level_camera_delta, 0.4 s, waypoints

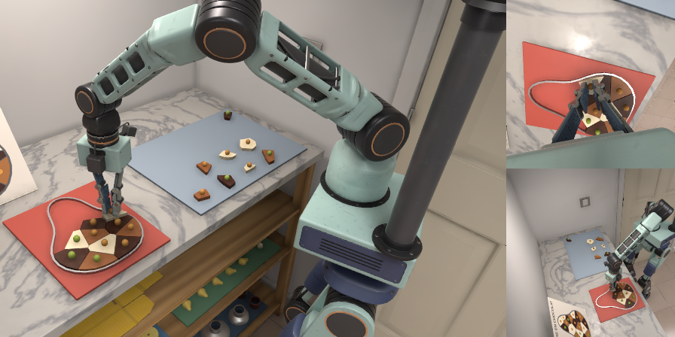R -270 671 778, 0 100 0, 98 0 -19, 12. Base. Camera 719, 5 56 82, 100 -10 0

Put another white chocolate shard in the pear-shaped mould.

R500507500500500500488 B500500500
